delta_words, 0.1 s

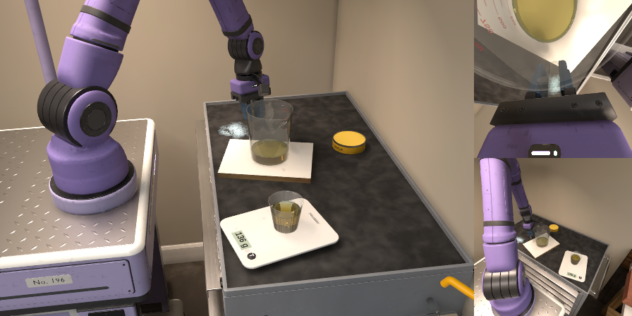R 21 602 1208, 7 99 -12, -86 0 -51, 22. Camera 714, -2 52 85, 100 4 0

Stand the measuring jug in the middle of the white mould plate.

R down 2 near 1 tipaway 0 close 22
